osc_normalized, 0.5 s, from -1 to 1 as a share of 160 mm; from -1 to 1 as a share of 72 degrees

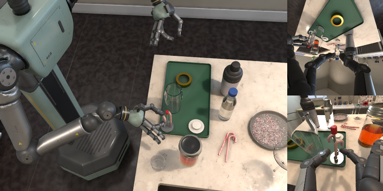R 601 -42 90, 82 40 -40, 44 -90 0, 24, tips 0 -21 144, 23 100 132, 0 21 146, -23 100 132. L 542 265 257, 58 -38 -72, 55 84 0, 17, tips 0 21 144, 23 -101 130, 0 -13 144, -23 -101 130. Camera 823 -532 1160, -27 45 -85, 91 40 -7

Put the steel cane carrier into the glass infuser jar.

[-0.018, -0.006, 0.012, 0.000, 0.000, 0.000, 0.61, 0.000, 0.000, 0.000, 0.000, 0.000, 0.000, 0.000, 0.000, 0.000, 0.000, 0.000, 0.000, 0.000, -0.001, 0.003, 0.029, -0.008, -0.028, 0.59, 0.000, 0.012, 0.008, 0.000, -0.010, -0.005, 0.000, -0.049, 0.015, 0.000, -0.005, -0.007]
